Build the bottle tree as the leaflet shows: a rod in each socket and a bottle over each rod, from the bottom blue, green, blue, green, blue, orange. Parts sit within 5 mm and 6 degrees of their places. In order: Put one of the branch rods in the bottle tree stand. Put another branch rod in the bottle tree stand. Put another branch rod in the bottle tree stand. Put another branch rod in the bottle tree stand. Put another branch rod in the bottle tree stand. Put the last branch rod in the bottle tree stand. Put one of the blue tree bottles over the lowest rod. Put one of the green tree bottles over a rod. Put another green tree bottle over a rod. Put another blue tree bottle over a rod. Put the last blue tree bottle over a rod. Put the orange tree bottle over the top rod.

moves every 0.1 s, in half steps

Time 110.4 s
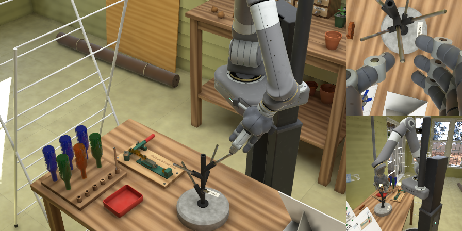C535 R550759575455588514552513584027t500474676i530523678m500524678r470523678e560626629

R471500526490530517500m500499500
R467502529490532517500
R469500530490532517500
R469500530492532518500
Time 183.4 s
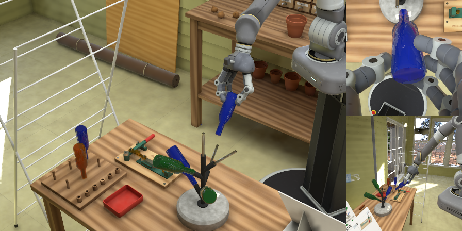C535 R553752633478589461429513569041t500472675i530521676m500536679r470519675e634622687

R510524467494506499500
R493518482
hold
hold
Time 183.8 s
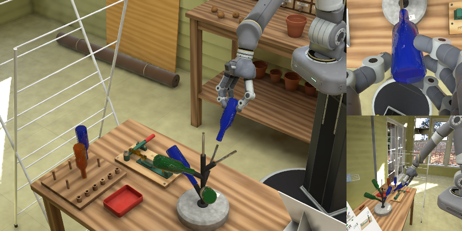C535 R553755630478589460430514570041t500472675i530521676m500536679r470519675e632622685

hold
R498500499
R500504496t500523492i500490496m500469490
R501506494
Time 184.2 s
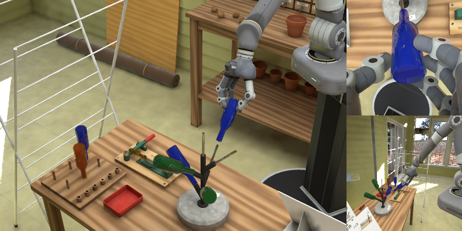C535 R553755629478589460430514570041t500472675i530521676m500536678r470518675e631622685

R499506493
R497506492
R497506492
R497506492
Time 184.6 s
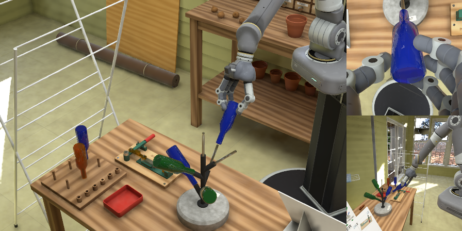C535 R552757628478589460430514570041t500472675i530521676m500536678r470518675e630623683

R497506492
R497506492
R494504493
R494504495501500498500
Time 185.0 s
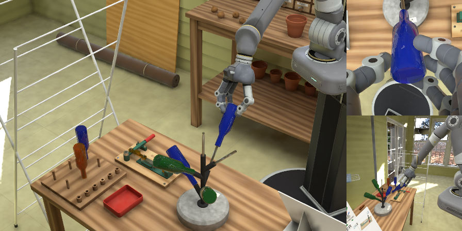C535 R551758626478589460430514570041t500472675i530521676m500536678r470518675e628624681

R494504495502498496500
R495502496
hold
hold
